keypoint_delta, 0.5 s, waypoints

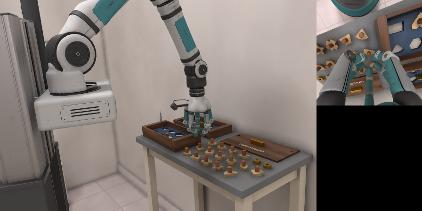R 133 383 1075, 0 100 0, 63 0 77, 27, tips 0 -22 146, 20 -7 146, 12 18 146, -13 18 146, -20 -7 146. Base. Camera 463, -2 24 97, 100 8 0

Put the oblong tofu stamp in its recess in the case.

R500531500497499497504499503t500499500i501500500m500500500r499500500l499500500 B500500500
